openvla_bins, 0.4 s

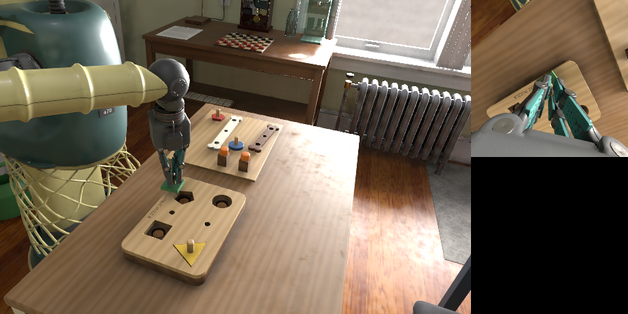R -150 38 825, -6 83 56, 93 -16 33, 8. Camera 597, 6 -83 -55

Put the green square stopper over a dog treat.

120 166 72 127 137 134 0
